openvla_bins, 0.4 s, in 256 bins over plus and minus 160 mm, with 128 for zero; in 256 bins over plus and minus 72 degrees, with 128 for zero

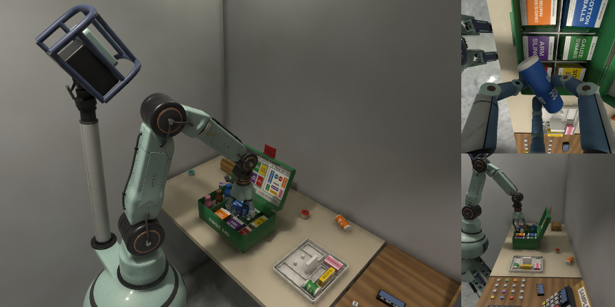R 45 231 1174, -1 85 52, 98 -11 19, 38, tips 0 -25 145, 28 16 147, -21 10 145. Base. Camera 962, -1 -86 -51

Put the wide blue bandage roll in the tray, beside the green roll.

186 170 81 127 147 140 41 128 128 128 128 128 128 128 128 128 128 128 128
